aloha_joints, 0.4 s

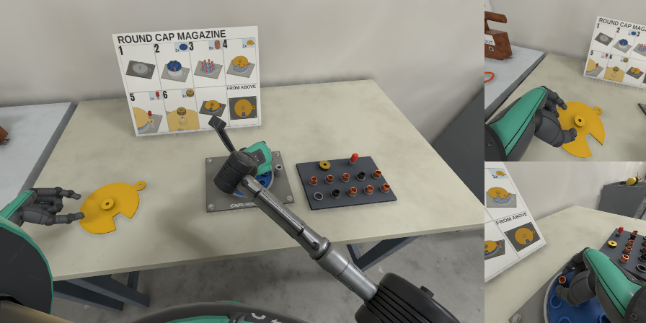R joints 30 -2 -60 87 -23 -82 119, 497 110 47, 43 42 -80, 70 -72 0, 13, tips 15 26 124, 15 68 126, 7 42 72, -10 40 64, -21 39 58. L joints -64 20 48 124 90 -30 13, 248 457 64, 50 -51 -70, -71 -71 1, 27, tips 15 -18 125, 15 -76 126, 6 -43 74, -10 -40 66, -21 -39 60. Torso joints 341. Base. Head 13 49. Camera 93 18 533, 61 15 -77, 23 -97 -1
[-1.111, 0.356, 0.837, 2.162, 1.563, -0.523, 0.234, 0.28, 0.015, -0.018, 0.125, 0.015, -0.076, 0.126, 0.006, -0.043, 0.074, -0.010, -0.040, 0.066, -0.021, -0.039, 0.060, 0.516, -0.027, -1.042, 1.524, -0.407, -1.439, 2.069, 0.14, 0.015, 0.026, 0.124, 0.015, 0.068, 0.126, 0.007, 0.042, 0.072, -0.010, 0.040, 0.064, -0.021, 0.039, 0.058, 0.341, 0.000, 0.000, 0.000, 0.235, 0.848]

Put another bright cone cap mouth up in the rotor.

[-1.112, 0.355, 0.837, 2.165, 1.561, -0.522, 0.237, 0.28, 0.015, -0.018, 0.125, 0.015, -0.076, 0.126, 0.007, -0.043, 0.074, -0.010, -0.040, 0.066, -0.021, -0.040, 0.060, 0.510, 0.122, -0.976, 1.730, -0.312, -1.462, 1.977, 0.15, 0.015, 0.026, 0.124, 0.015, 0.068, 0.126, 0.007, 0.042, 0.073, -0.010, 0.040, 0.066, -0.021, 0.039, 0.059, 0.341, 0.000, 0.000, 0.000, 0.235, 0.848]
